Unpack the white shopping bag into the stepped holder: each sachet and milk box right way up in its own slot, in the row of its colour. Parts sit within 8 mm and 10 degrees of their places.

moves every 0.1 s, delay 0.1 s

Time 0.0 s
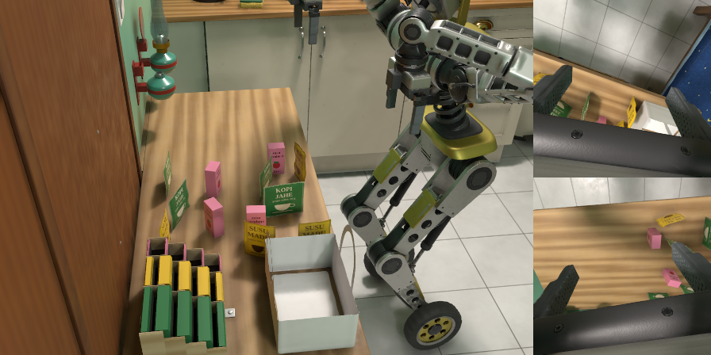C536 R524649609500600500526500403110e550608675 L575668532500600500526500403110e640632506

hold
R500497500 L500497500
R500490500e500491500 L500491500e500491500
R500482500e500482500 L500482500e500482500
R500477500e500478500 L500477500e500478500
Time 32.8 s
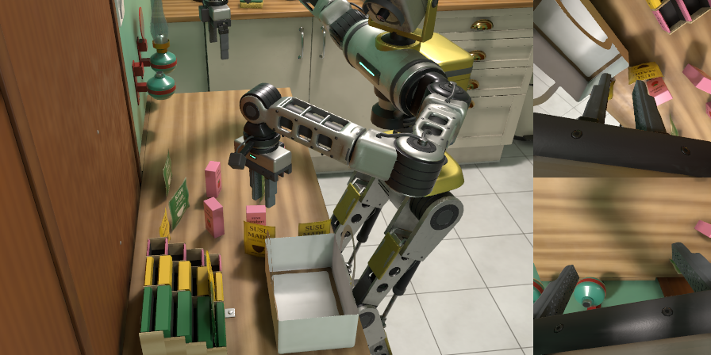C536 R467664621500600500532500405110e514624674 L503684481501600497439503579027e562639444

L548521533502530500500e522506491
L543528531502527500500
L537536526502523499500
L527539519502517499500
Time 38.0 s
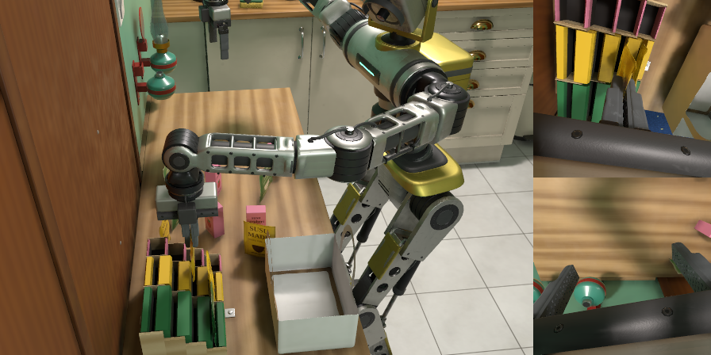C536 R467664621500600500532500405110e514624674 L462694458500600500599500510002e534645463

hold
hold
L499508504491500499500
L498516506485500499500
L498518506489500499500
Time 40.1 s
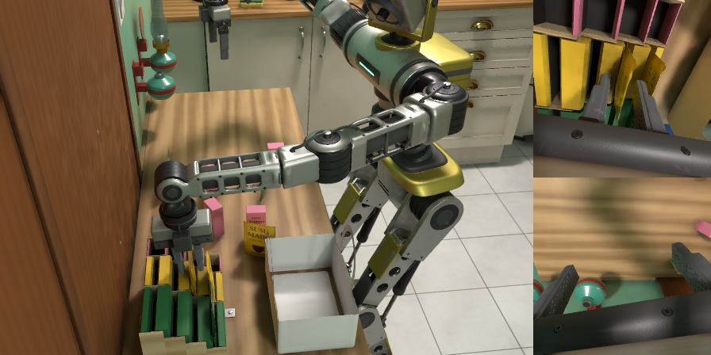C536 R467664621500600500532500405110e514624674 L461710458508600501599492510027e527652473

L499492503
L499480507500501500500
L498475523500505501500
L497480545500512501500
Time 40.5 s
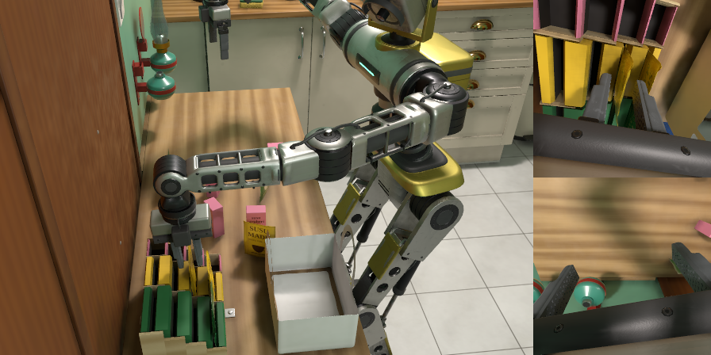C536 R467664621500600500532500405110e514624674 L460705460508600501599492508027e528649471

L499487559500518501500
L506492564500522501500
L517495562500524501500
L527497559501527501500
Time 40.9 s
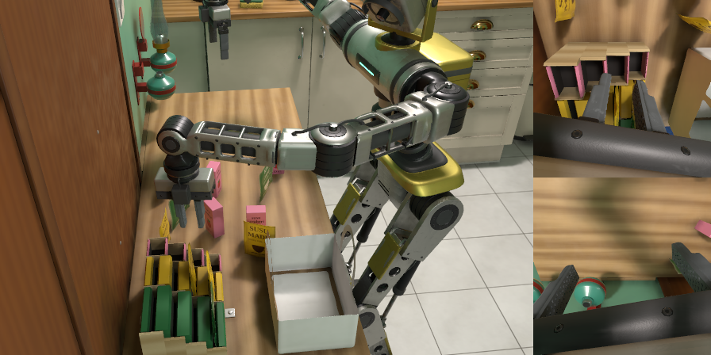C536 R467664621500600500532500405110e514624674 L462699487506600498598494479027e529647469

L537499554501529501500
L545500549502529501500
L550500545502529501500e510497488
L552500543502529501500
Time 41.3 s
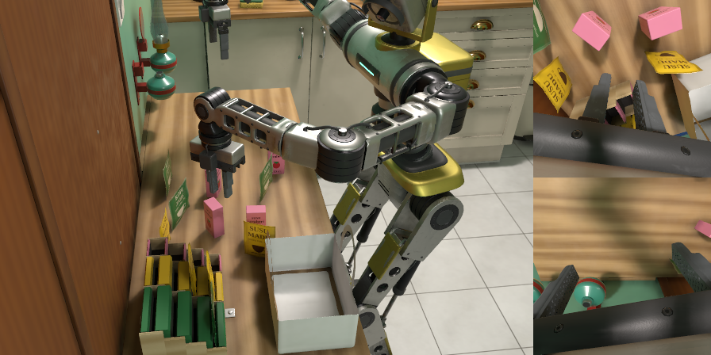C536 R467664621500600500532500405110e514624674 L479699510502600498580497440027e533646464

L553500542502528500500
L552500542502526500500
L552501542502523500500
L551501541501520500500
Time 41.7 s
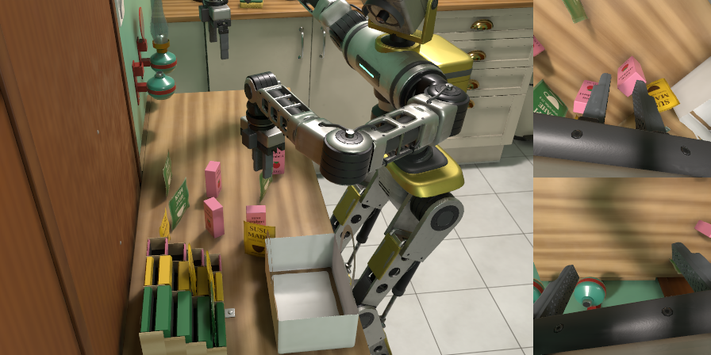C536 R467664621500600500532500405110e514624674 L502699528500600499549499413027e533646464

L544500536501514500500
L533500527501508499500
L519500516
L507500507
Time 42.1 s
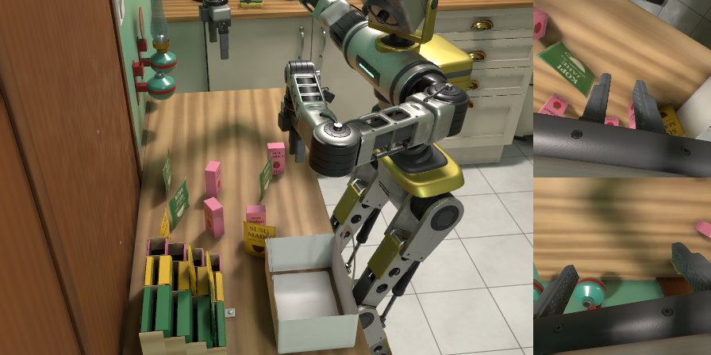C536 R467664621500600500532500405110e514624674 L520699542499600500532500405027e528646471

hold
L500500500
hold
B502500495
B509500481
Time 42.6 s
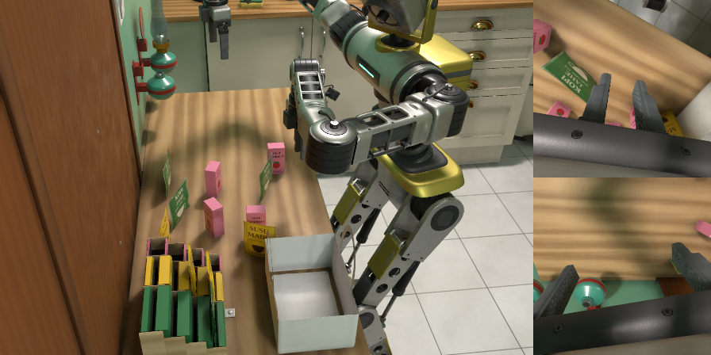C536 R467664621500600500532500405110e514624674 L520699543500600500532500405027e527646471

B517499463
R499501501 L498501501 B524499448
B527499441
R500500501 B527499441
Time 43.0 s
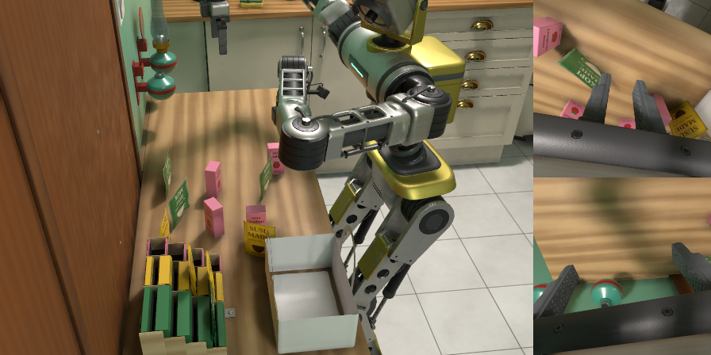C536 R466664634500600500520500402110e521624681 L510699549500600500520500402027e504646479

B524499448
B518499461
B509499479
R501499499
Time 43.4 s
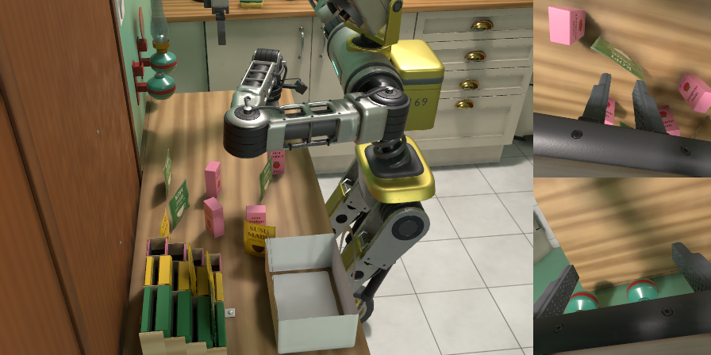C536 R467664648500600500505500400110e527624686 L498699558500600500506500400027e486646487

R501499498
L501500499
hold
hold
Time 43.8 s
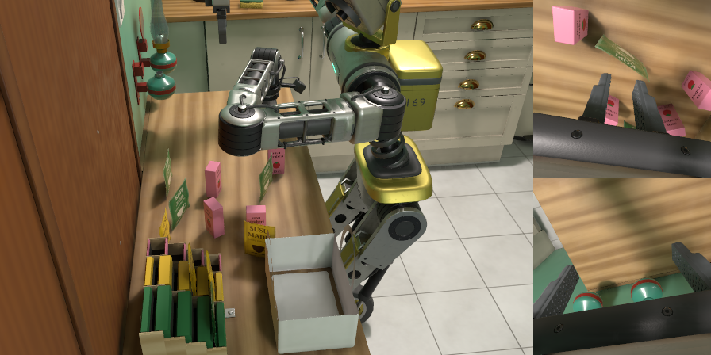C536 R468664648500600500505500400110e527624686 L499699558500600500506500400027e487646487

R500500500
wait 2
L500489500500494500500
L500478500500487500500
L500470500500478500500
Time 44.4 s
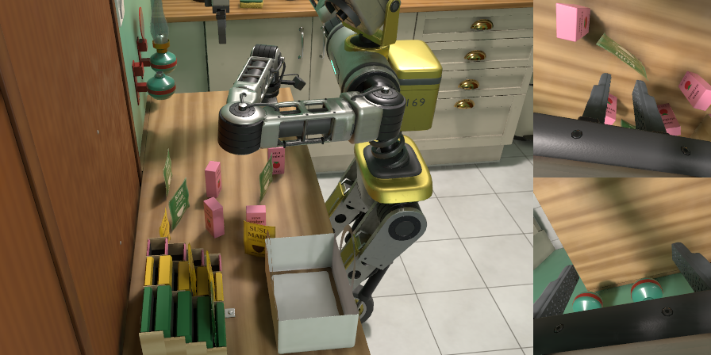C536 R468664648500600500505500400110e527624686 L499694558500600500515500401027e487643487

L500469501500471500500
L501482502500467500500
L501499502500465500500
L501516502500465500500
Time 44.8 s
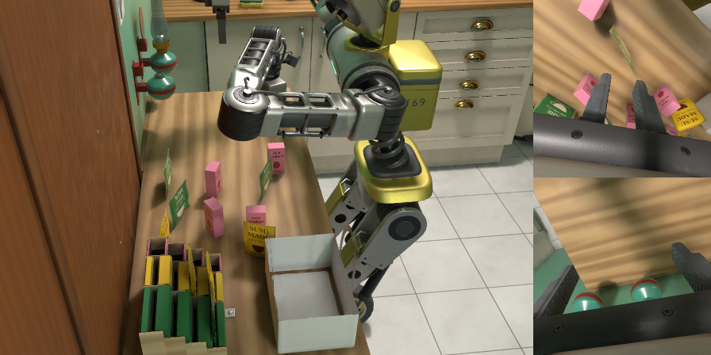C536 R468664648500600500505500400110e527624686 L499686559500600500560500420027e487637488

L501528502500465500500
L501536502500466499500
L500538501500469500500e498513503
L500534501500479500500
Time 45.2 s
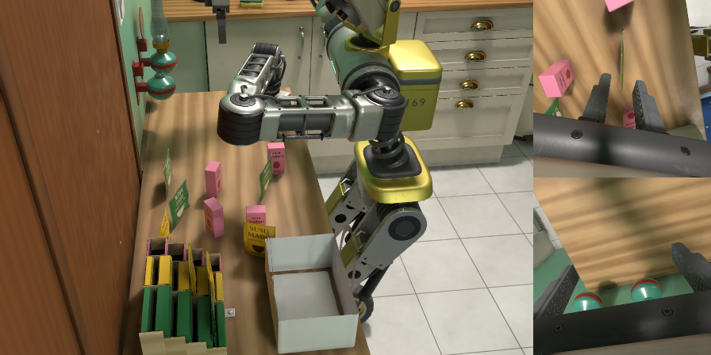C536 R468664648500600500505500400110e527624686 L499701559500600499592500460027e486642489

L500527501501490500500
L501515501
L501504500
L500500500
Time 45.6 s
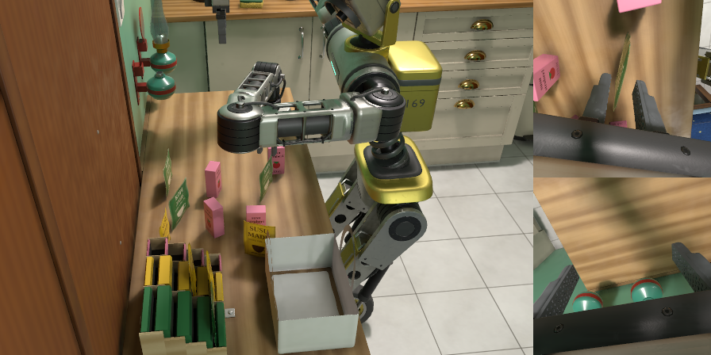C536 R468664648500600500505500400110e527625685 L499708560500600500595500468027e486646489

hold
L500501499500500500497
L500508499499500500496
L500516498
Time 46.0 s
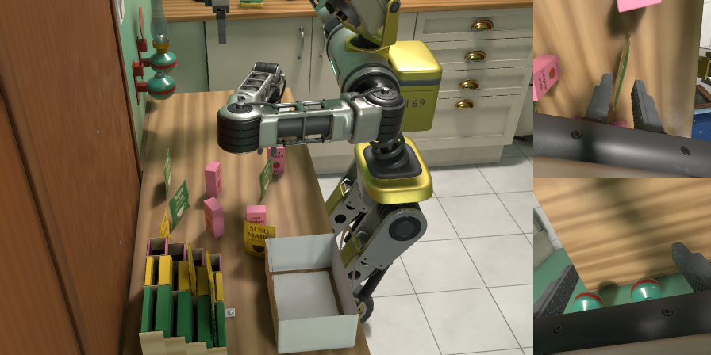C536 R468664648500600500505500400110e527625685 L499710559500600500595500468023e486647489

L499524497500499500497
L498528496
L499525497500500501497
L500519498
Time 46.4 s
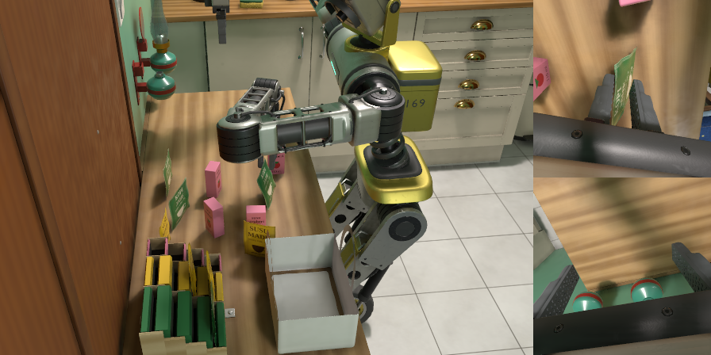C536 R468664648500600500505500400110e527625686 L499721558500600500595500469017e486653488

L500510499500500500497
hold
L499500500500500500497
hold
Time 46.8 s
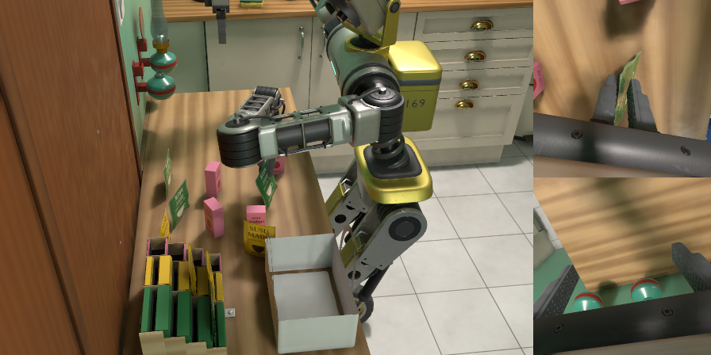C536 R468664648500600500505500400110e527625686 L499724558500600499595500469011e486655488

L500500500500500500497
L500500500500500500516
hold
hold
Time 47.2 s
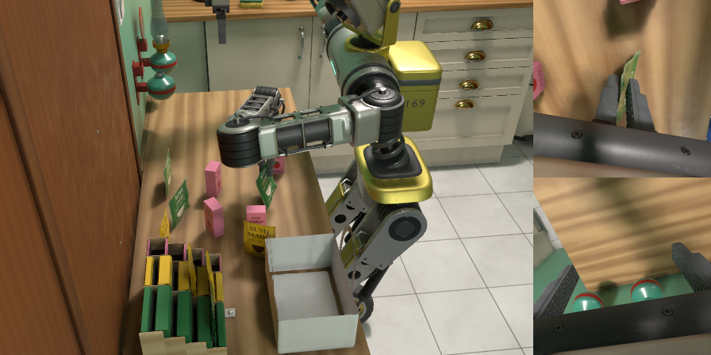C536 R468664648500600500505500400110e527625686 L499724558500600499595500469027e486655488

hold
L500496500
L501484502
L501472503
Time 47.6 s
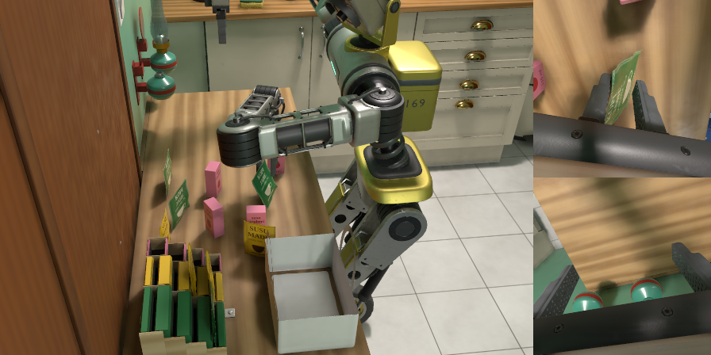C536 R468664648500600500505500400110e527625686 L499720558500600500595500469027e486653488

L501466504
L501469504
L501483502
hold
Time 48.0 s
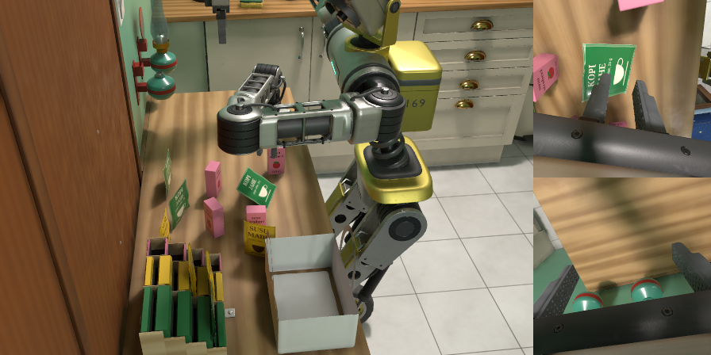C536 R468664648500600500505500400110e527625686 L499708559500600499595500469027e486647489

L500500500
hold
B499500499
B494500495
B484500488
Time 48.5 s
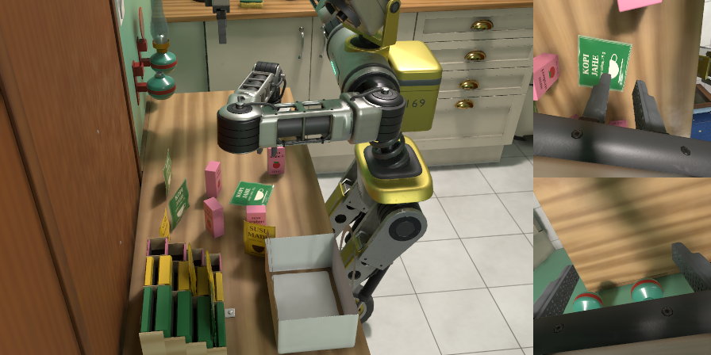C536 R469664648500600500505500400110e529625686 L500709560500600499595500468027e486647490

B473500479
R503499501 B464501471
B455502464
B448502459
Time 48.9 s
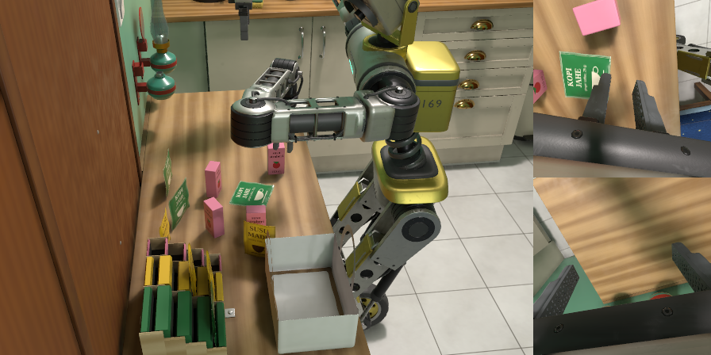C536 R492664657500600500496500400110e555625689 L515709566500600499592500460027e495647497

B442502454
L501499501 B438503450
B436503448
B435503448
